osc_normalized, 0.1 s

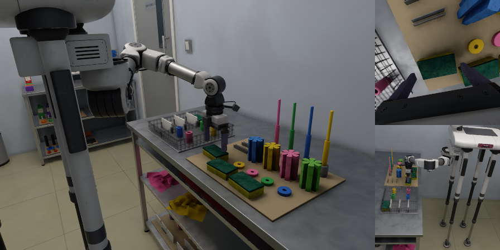R 613 -7 69, 0 0 -100, -7 -100 0, 110. Base. Camera 66 -739 471, 47 81 -33, 85 -52 -5

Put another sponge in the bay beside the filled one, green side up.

[0.000, 0.000, -0.044, 0.000, 0.000, 0.000, -1.00, 0.000, 0.000, 0.000]
